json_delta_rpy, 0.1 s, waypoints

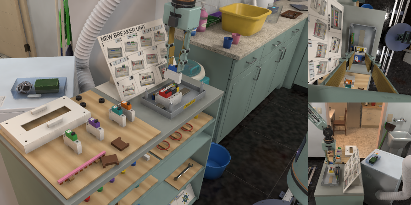R 682 172 1020, 1 2 -100, -100 0 -1, 43. Base. Camera 84 1038 1511, 52 -65 -55, -75 -65 6

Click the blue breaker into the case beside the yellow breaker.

{"arm": {"position": {"x": -2.4, "y": -37.8, "z": -20.3}, "rotation": {"roll": -1.2, "pitch": 0.5, "yaw": 0.0}, "grip": 0.18}, "base": {"forward": 0.0, "left": -0.6, "turn_left": 0.0}}
